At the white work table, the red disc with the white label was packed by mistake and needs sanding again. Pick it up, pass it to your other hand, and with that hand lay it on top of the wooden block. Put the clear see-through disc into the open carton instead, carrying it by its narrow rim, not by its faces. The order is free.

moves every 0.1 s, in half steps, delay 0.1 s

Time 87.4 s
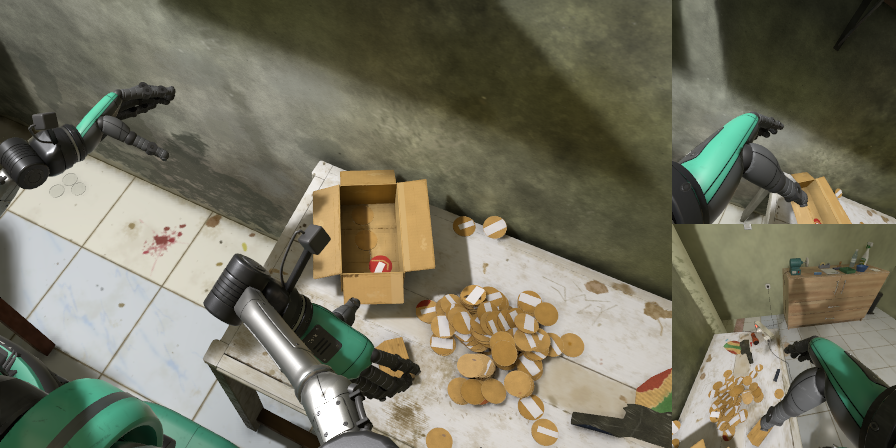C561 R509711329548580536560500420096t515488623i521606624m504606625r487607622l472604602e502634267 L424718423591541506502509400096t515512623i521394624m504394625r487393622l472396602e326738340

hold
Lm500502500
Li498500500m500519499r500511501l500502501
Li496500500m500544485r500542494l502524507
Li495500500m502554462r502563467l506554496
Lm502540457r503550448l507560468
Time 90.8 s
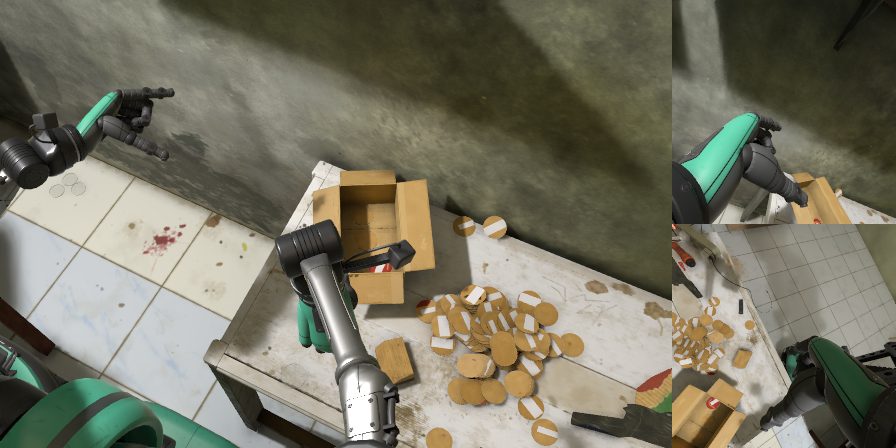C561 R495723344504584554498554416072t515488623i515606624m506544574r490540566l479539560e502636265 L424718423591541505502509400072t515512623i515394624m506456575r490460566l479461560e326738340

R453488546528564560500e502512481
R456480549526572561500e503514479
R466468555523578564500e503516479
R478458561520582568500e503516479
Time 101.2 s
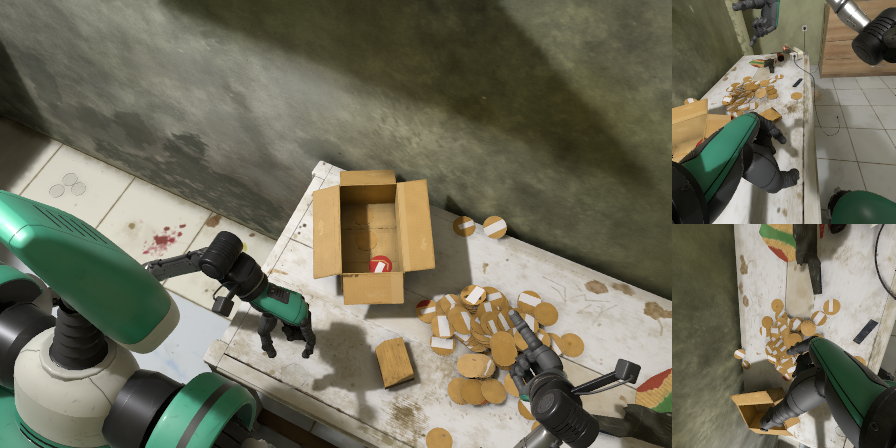C561 R568759346471530591543589485072t515488623i515606624m506544574r490540566l479539560e511772270 L471790351498588453400499503028t515483624i515424625m506456574r490460566l478461560e382800388

L499496498
hold
hold
hold
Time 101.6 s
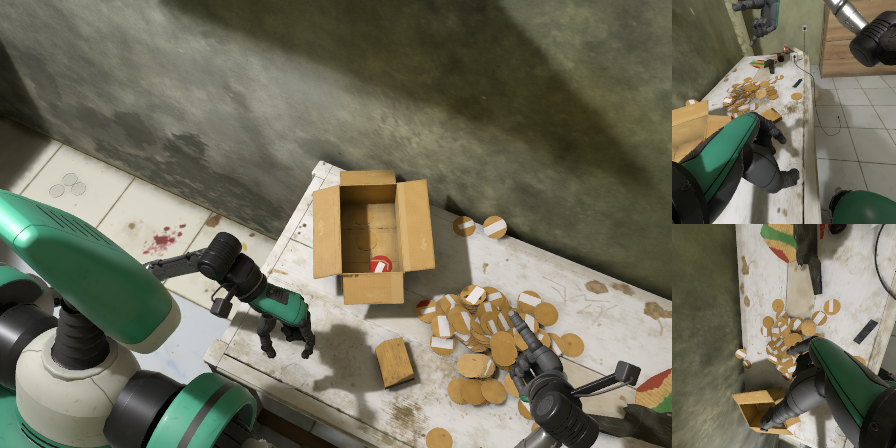C561 R568759345471530591544589485072t515488623i515606624m506544574r490540566l479539560e511772270 L471789351498589454400500503028t515483624i515424625m506456574r490460566l478461560e382800388

R500502500 L498526496e484504508
L499550494e469506514
L498570492e462516504
L500578491497500499500e463524491
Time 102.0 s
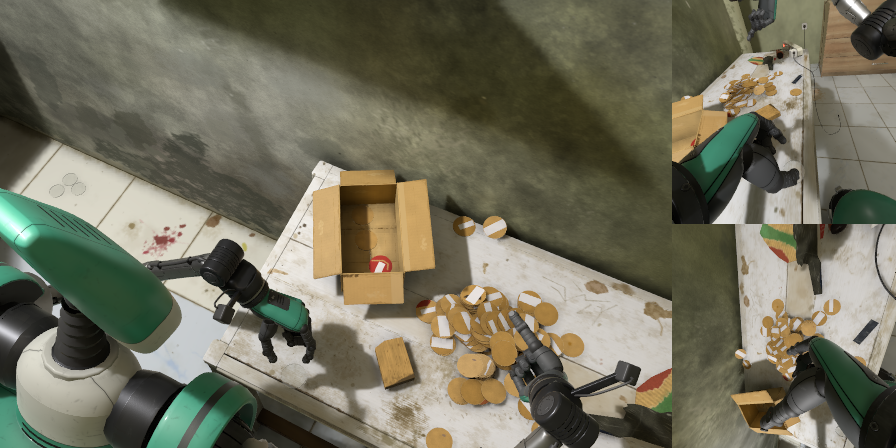C561 R568759346471530591544589485072t515488623i515606624m506544574r490540566l479539560e511772270 L471798350498589454400500503028t515483624i515424625m506456574r490460566l478461560e377801390

L500570491
L499554494
L498528496
hold
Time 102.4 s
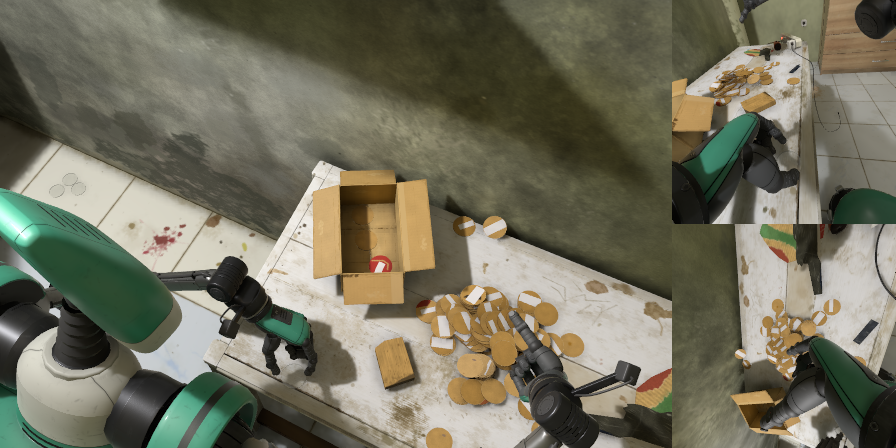C561 R568759346471530591543589485072t515488623i515606624m506544574r490540566l479539560e511772270 L471809349499588452400500503028t515483624i515424625m506456574r490460566l478461560e372805387

L500502500
hold
hold
L500504500
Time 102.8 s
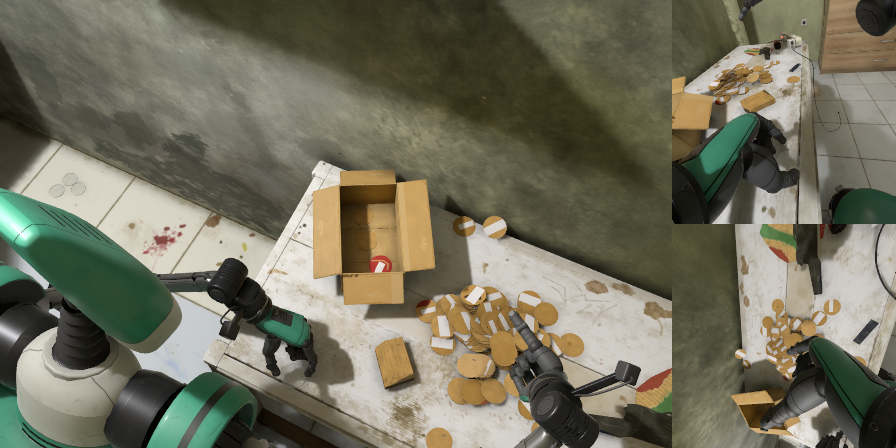C561 R568759346471530591543589485072t515488623i515606624m506544574r490540566l479539560e511772270 L471810349499588453400500503028t515483624i515424625m506456574r490460566l478461560e372805387

L500508500
L502510499
L502510499
L503510501503500501500
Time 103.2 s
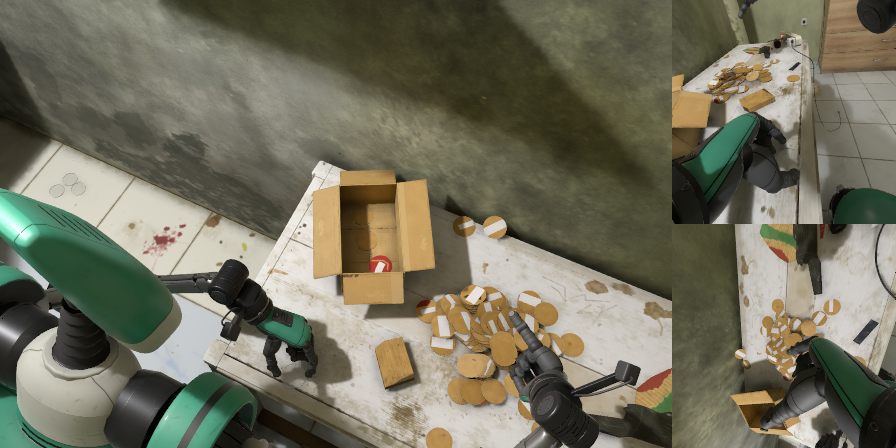C561 R568759346471530591543589485072t515488623i515606624m506544574r490540566l479539560e511772270 L471812349499588452400500503028t515483624i515424625m506456574r490460566l478461560e372805387

L501512502
L500510500
L500510500
L500510500
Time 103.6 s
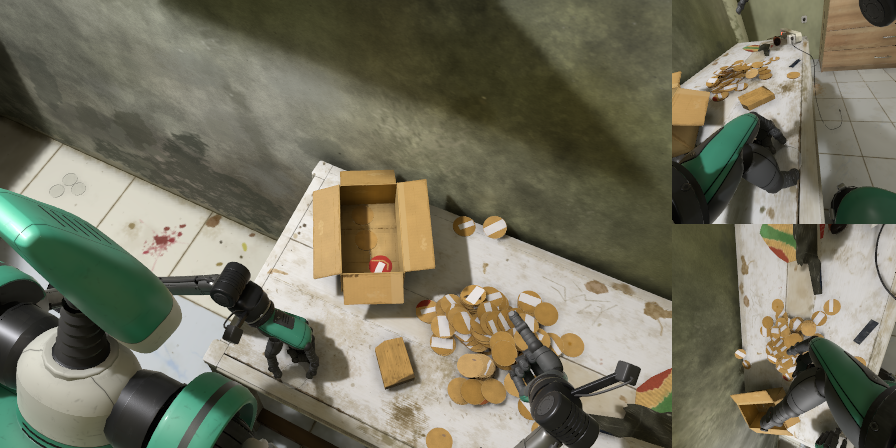C561 R568759346471530591543589485072t515488623i515606624m506544574r490540566l479539560e511772270 L471814349498589454400500503028t515483624i515424625m506456574r490460566l478461560e371805387

L500512500
L499510498
L499498498t499500500
L499498498
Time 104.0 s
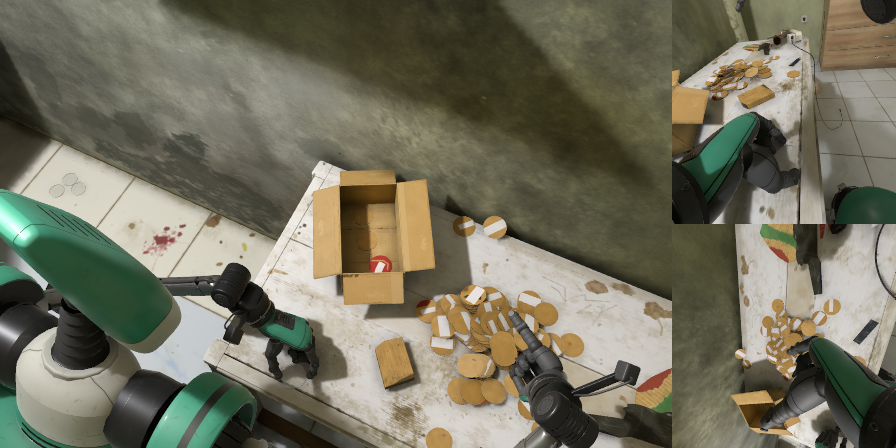C561 R568759346471530591543589485072t515488623i515606624m506544574r490540566l479539560e511772270 L471814349498589454400499503027t516483624i515424625m506456574r490460566l478461560e371806387

hold
hold
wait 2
Lt500496500i500504500
Lt500495500
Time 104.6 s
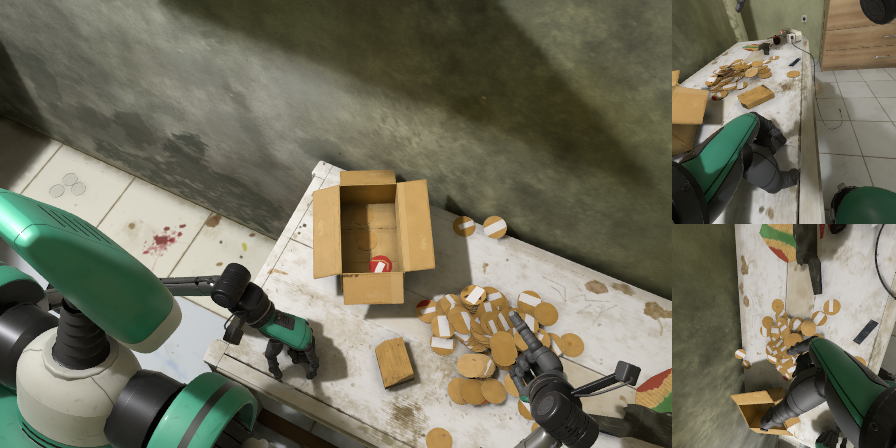C561 R568759345471530591543589485072t515488623i515606624m506544574r490540566l479539560e511772270 L471815349498589454400500503027t515483624i515424625m506456574r490460566l478461560e371806386

Li500504500
Lt500496500i500504500
Lt500496500
Li500504500
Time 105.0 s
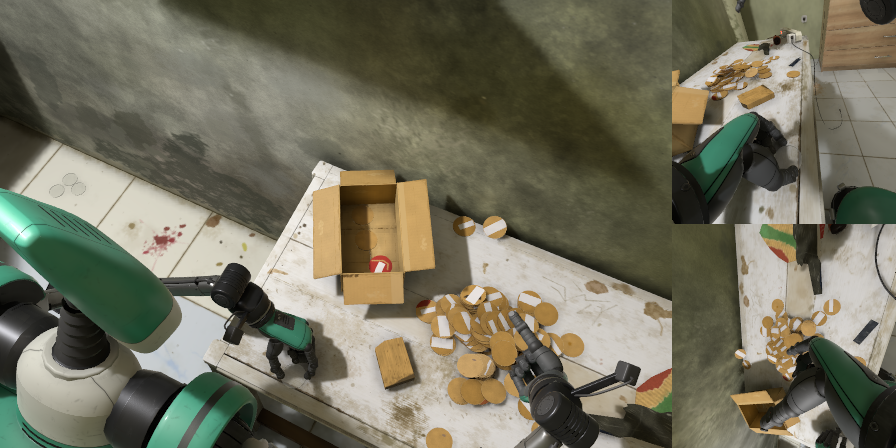C561 R568759346471530591543589485072t515488623i515606624m506544574r490540566l479539560e511772270 L471815349498589454400500503019t515477624i516429625m506456574r490460566l478461560e371806386

Lt499496500i499504500
Lt499499500i499499500
Lt500496499i500503499m500500499r500500499l501500499
Lt500493498i501506498m500500497r500500497l501500497
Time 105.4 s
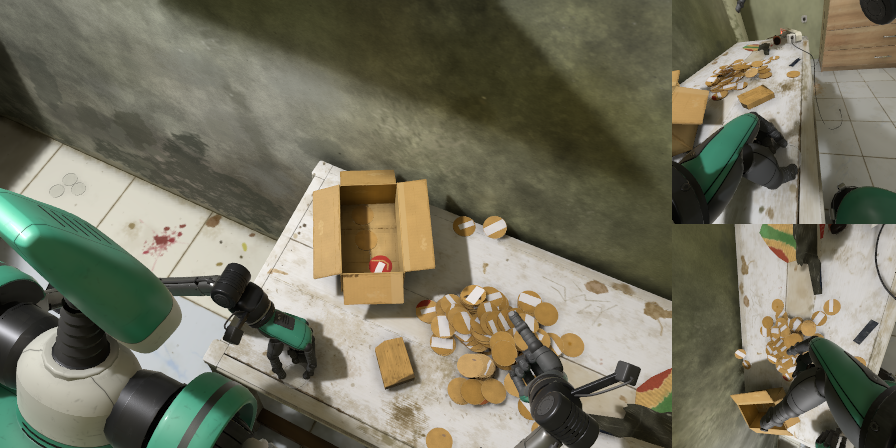C561 R568759346471530591543589485072t515488623i515606624m506544574r490540566l479539560e511772270 L471815349498589454400499503017t515475624i515430625m506456574r490460566l479461559e371806386

Li501507499
Lm500500497r500500497l501500497
Lm500500497r500500497l500500497
Lm500500497r500500497
Lm500500497r500500497l500500498
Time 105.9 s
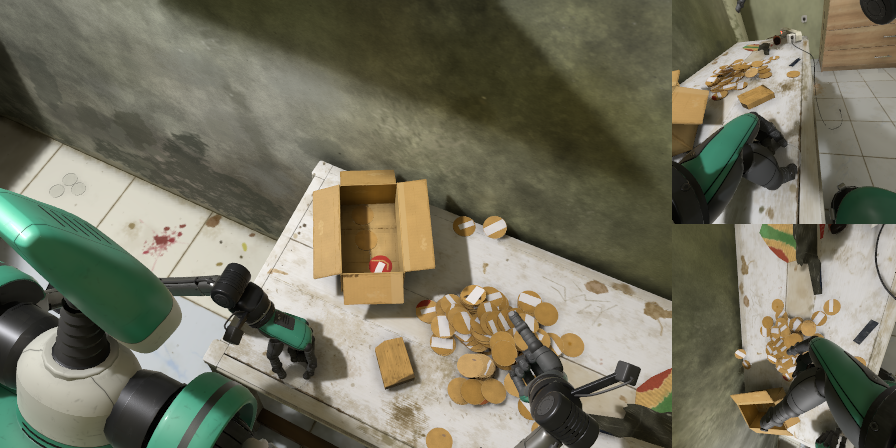C561 R568759346471530591543589485072t515488623i515606624m506544574r490540566l479539560e511772270 L471815349498589454400500503017t515475624i515430625m506456569r490460561l479461555e371806386

L500496500
L501484502500498500500m500500497r500499498l500499498
L504466509500496500500
L508444518503492501500
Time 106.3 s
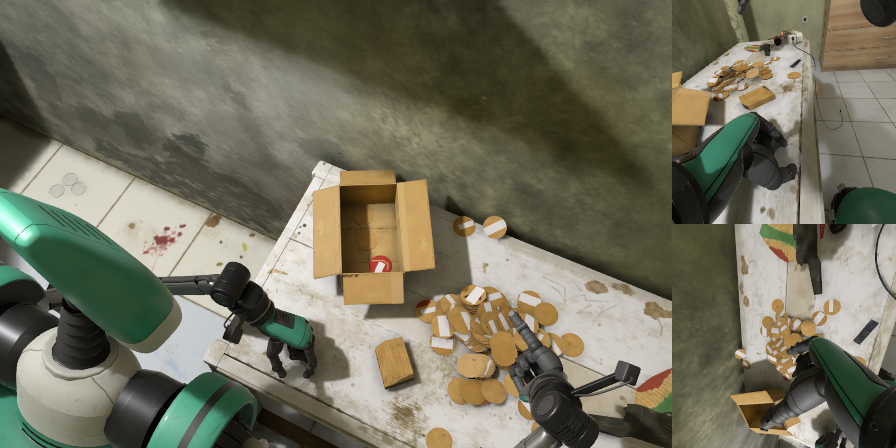C561 R568759346471530591543589485072t515488623i515606624m506544574r490540566l479539560e511772270 L472811350499589454400499502017t515475624i515430626m506456566r490460559l478460553e372805387

L514430531503488501500m500499499r500499499l500499499
L525426548505484502500
L534432564505480502500
L542442576507478501500r499499499e537450536
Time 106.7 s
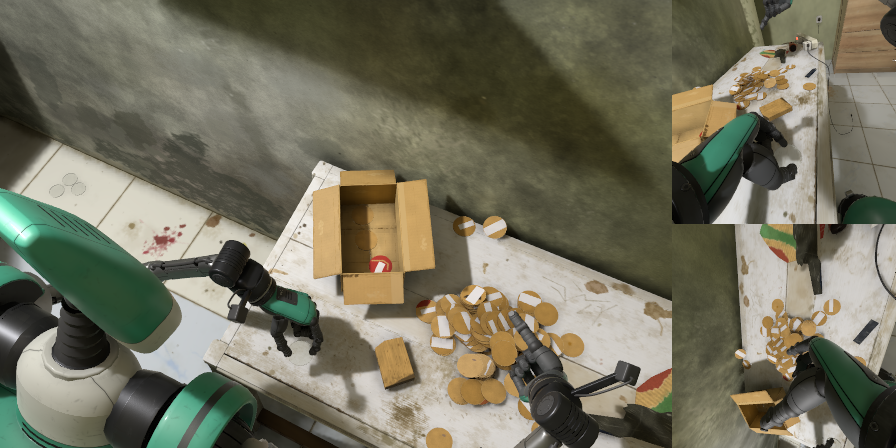C561 R568759346471530591543589485072t515488623i515606624m506544574r490540566l479539560e511772270 L478795361504590457401499488017t515475624i515430626m506455565r490459558l478459552e380798391

L545454583508476503500e528440546
L548462586508476503500e525434548
L549468587507476501500e520432544
L550476589507478501500e519436535
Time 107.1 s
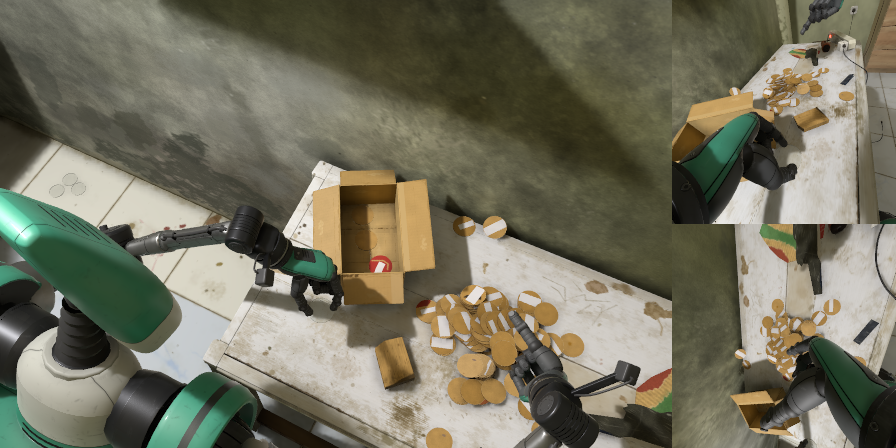C561 R568759346471530591543589485072t515488623i515606624m506544574r490540566l479539560e511772270 L488787380509592463404498472017t515475624i515430626m506455565r490458557l478459552e385785401

L551486591507478501500e516436530
L551496591507478501500e515432528
L551504591507478501500e514426526
L551514591507480501500e518424520
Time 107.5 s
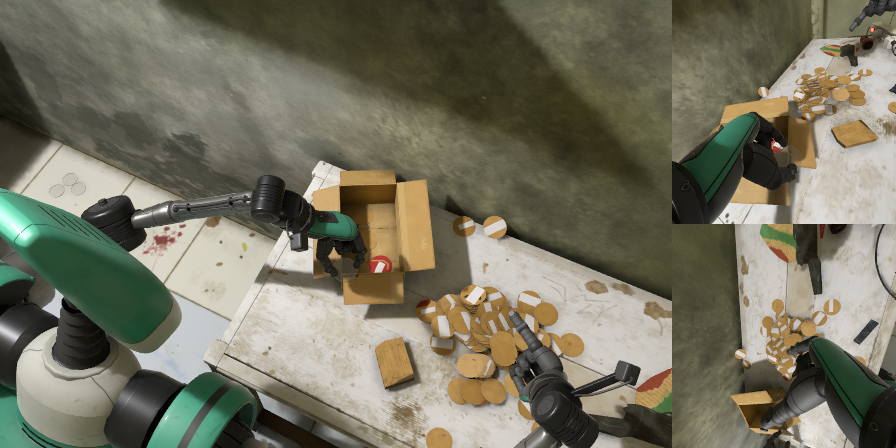C561 R568759346471530591543589485072t515488623i515606624m506544574r490540566l479539560e511772270 L498786396512594468409498459017t515475624i515430626m506455565r490458557l478459552e389770406

L552520588507480501500e524428509
L548524586507482501500e531434496
L542522576507484501500e534444489
L532518560504488500500e530460484
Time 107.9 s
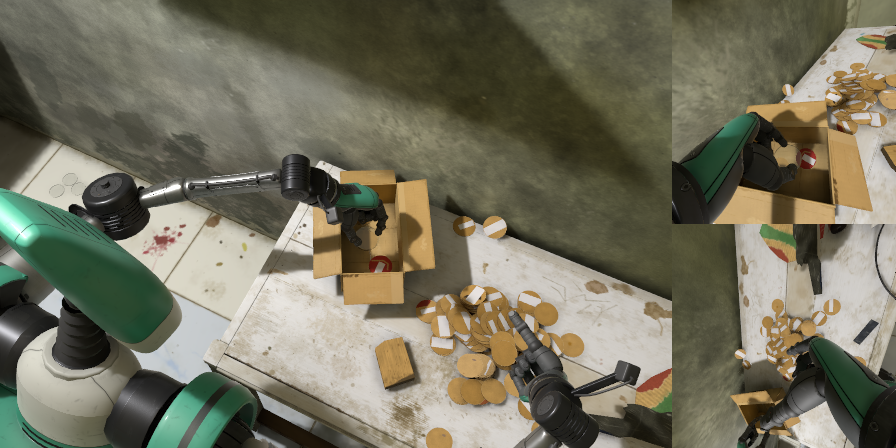C561 R568759346471530591543589485072t515488623i515606624m506544574r490540566l479539560e511772270 L508790414515595473415499447017t515475624i515430626m506455565r490458557l478459552e396756406

L522514538504490498500e522476485
L511508519
hold
hold
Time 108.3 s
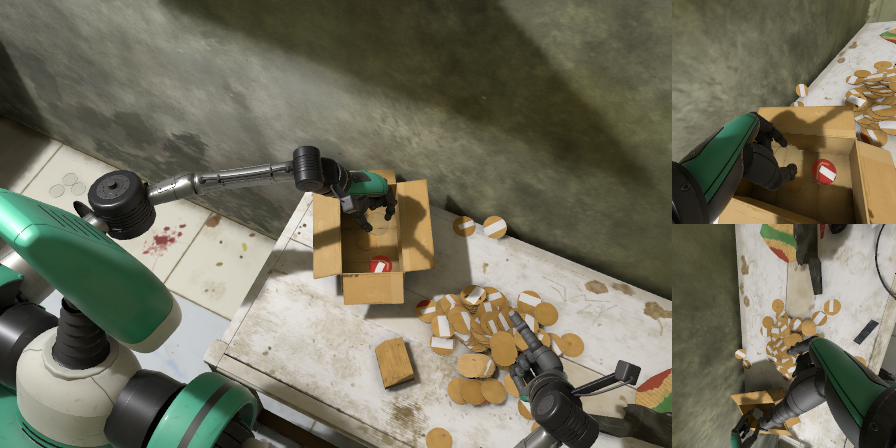C561 R568759346471530591544589485072t515488623i515606624m506544574r490540566l479539560e511772270 L511791420517595475417500444017t515475624i515430626m506455565r490458557l478459552e399753404

hold
L497522503e499502503
L494544505501500502500e497506503
L494564505e498518501
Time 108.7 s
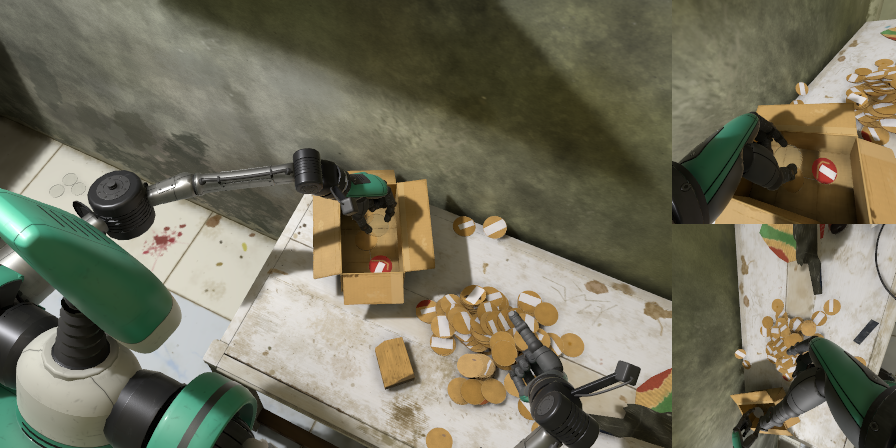C561 R568759345471530591543589485072t515488623i515606624m506544574r490540566l479539560e511772270 L511796420516596476417500444017t515475624i515430626m506455565r490458557l478459552e399754404

L496570502
L498562501
L498546501
L499526498
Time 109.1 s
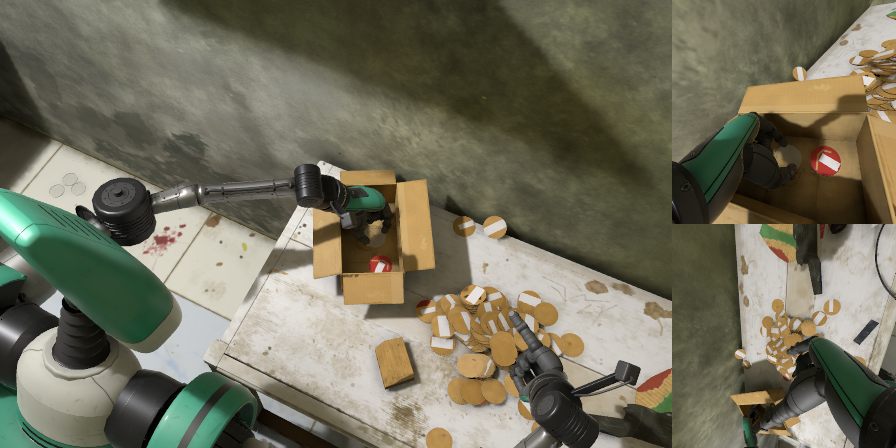C561 R568759346471530591543589485072t515488623i515606624m506544574r490540566l479539560e511772270 L510808421516596476417500444017t515475624i515430626m506455565r490458557l478459552e399759403

L499510498
hold
hold
hold
hold
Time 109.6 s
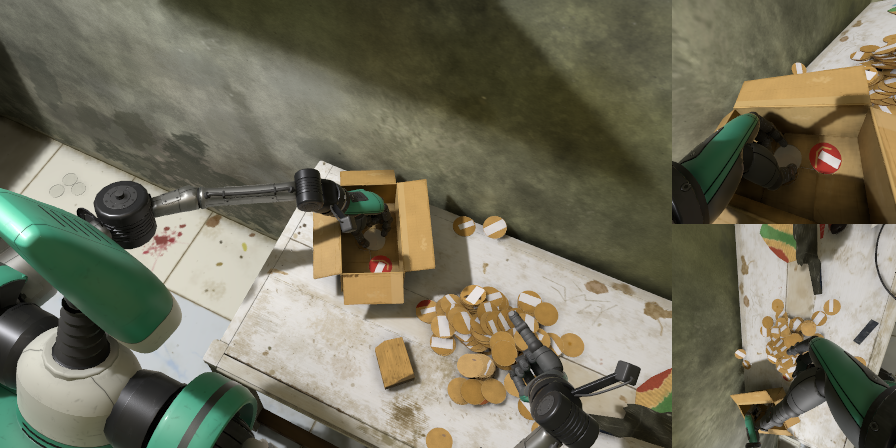C561 R568759346471530591543589485072t515488623i515606624m506544574r490540566l479539560e511772270 L510810421516596476417500444017t515475624i515430626m506455565r490458557l478459552e399760403

L500496500
hold
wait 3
L499502498
L499504498500502500500
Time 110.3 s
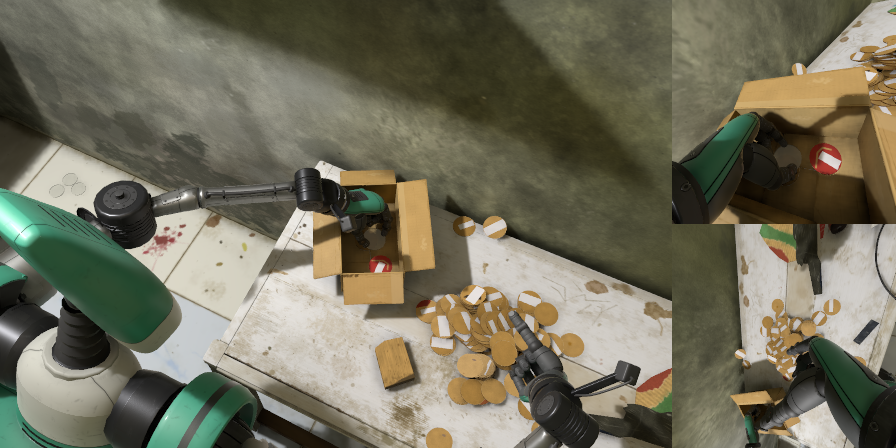C561 R568759346471530591543589485072t515488623i515606624m506544574r490540566l479539560e511772270 L510810421516596476417500444017t515475624i515430626m506455565r490458557l478459552e399760403

L500506500
L500508500
L500510500
L499510498
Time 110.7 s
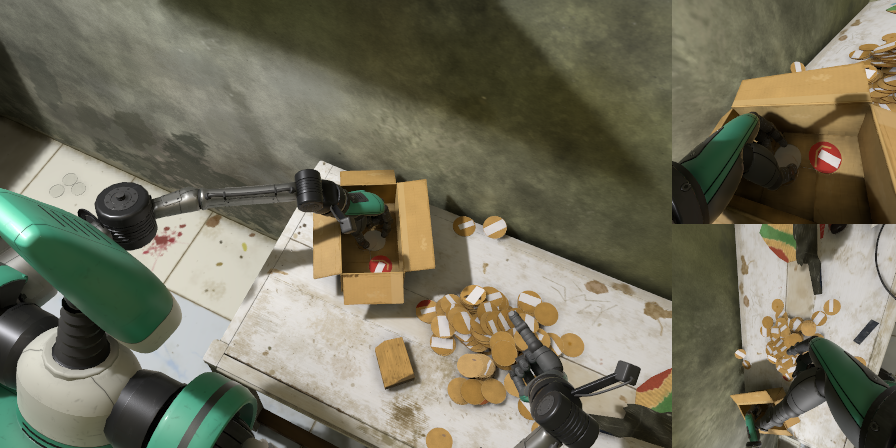C561 R568759346471530591543589485072t515488623i515606624m506544574r490540566l479539560e511772270 L510811421516596476417500444018t515475624i515430625m506455565r490458557l478459552e399761402

L499498498
hold
hold
hold
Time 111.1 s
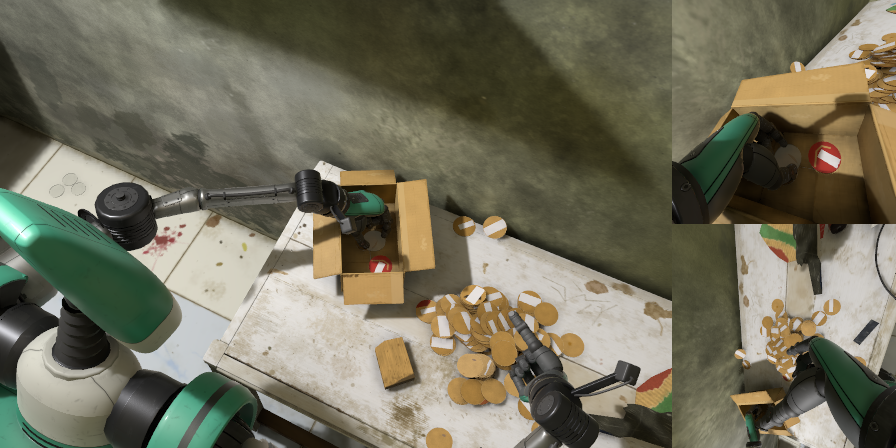C561 R568759346471530591543589485072t515488623i515606624m506544574r490540566l479539560e511772270 L510811421516596476417500444018t515475624i515430626m506455565r490458557l478459552e399761403

hold
hold
hold
Lt500497499i500503499m500501503r500500502l501500502
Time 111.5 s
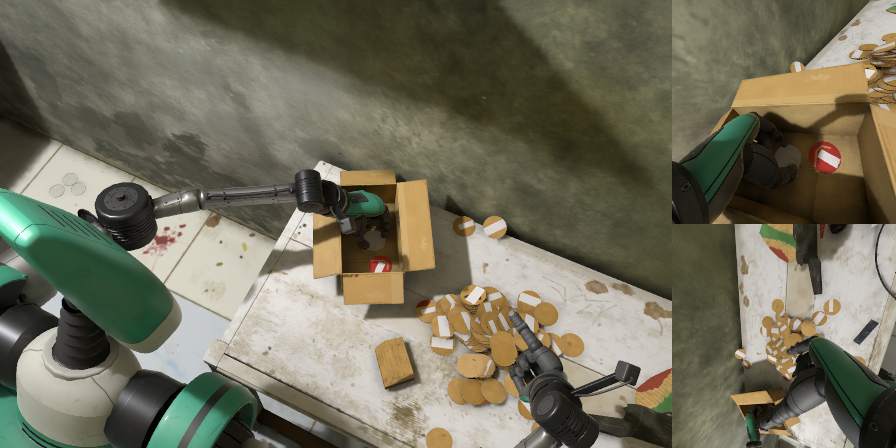C561 R568759346471530591543589485072t515488623i515606624m506544574r490540566l479539560e511772270 L510811421516596476417500444018t515475624i515430626m506455565r490458557l478459552e399761403

Lt500502500i500498500m500500506r500501504l500501503
Lt500505500i500496500m500500506r500502508l501502506
Lt500506500i500496500m500500503
Lt500504500m500500502l501501504
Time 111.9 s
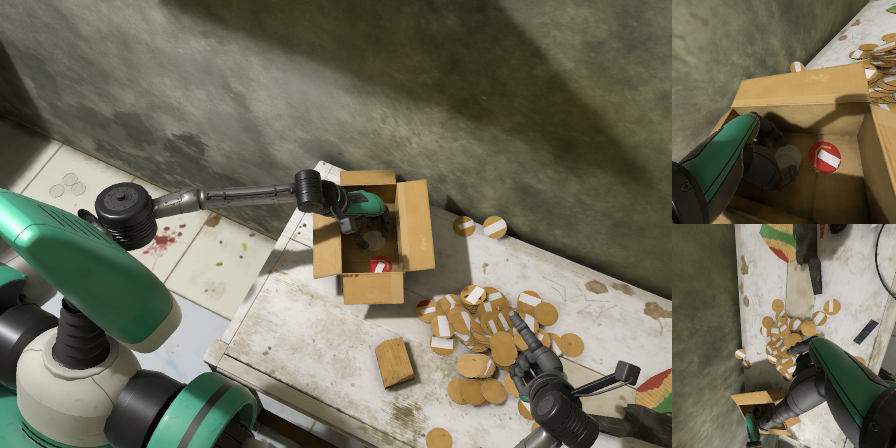C561 R568759346471530591543589485072t515488623i515606624m506544574r490540566l479539560e511772270 L510811421516596476417500444023t515479624i515427625m506456571r490460564l479461558e399761403

Lm500500502l500500502
Lm500501503
Lm500500502
Lm500500502
Lm500500501
L499494498499498498500t500502500i500498500
L499480494499494498500
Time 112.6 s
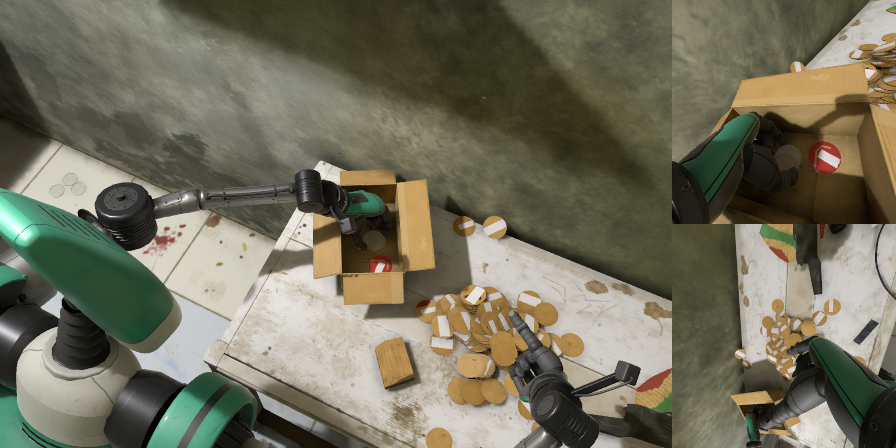C561 R568759346471530591543589485072t515488623i515606624m506544574r490540566l479539560e511772270 L510811421516596476417500444025t515481624i515426625m506456574r490460566l479461559e398761403

L502468486500490500500
L505472469500482500500
L507486457497474499500
L507498453497472499500
